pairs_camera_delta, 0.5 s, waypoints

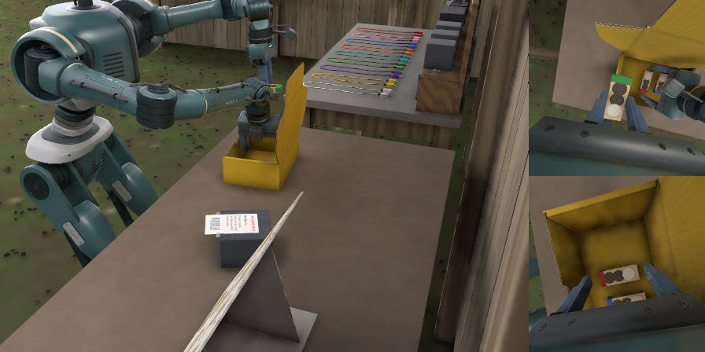R -4 -73 1604, 9 68 73, 96 13 -24, 91. L 8 -267 1633, 13 90 42, -28 44 -85, 32. Base. Camera 747, 1 -88 -47

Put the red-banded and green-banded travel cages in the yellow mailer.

R: position x=-16 y=-68 z=-80 rotation rx=+0.5 ry=-0.4 rz=+0.1 grip=-39 | L: position x=+0 y=+22 z=-2 rotation rx=+0.5 ry=-0.4 rz=+0.7 grip=-2 | base forward=+0 left=+0 turn_left=+0.0
